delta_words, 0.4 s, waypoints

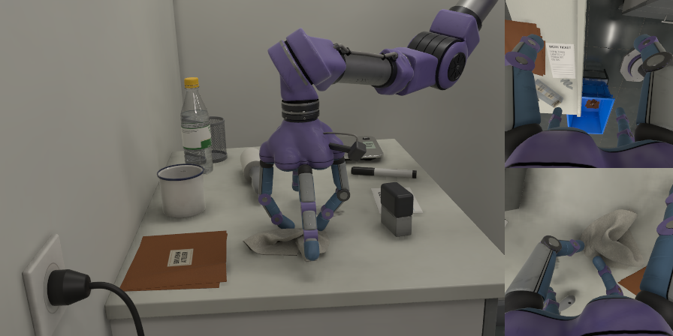R 65 389 859, 0 100 0, -100 0 0, 30, tips 0 -25 179, 146 0 158, 0 25 179, -142 0 161. L 543 221 404, 0 100 0, -77 0 64, 195, tips 0 110 179, 110 0 179, 0 -110 179, -110 0 179. Camera 408, -2 32 95, 100 6 0

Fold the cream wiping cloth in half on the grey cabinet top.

R right 1 down 2 away 1 tipaway 1 open 1t500500500i500500500m500500501r498500498 L right 0
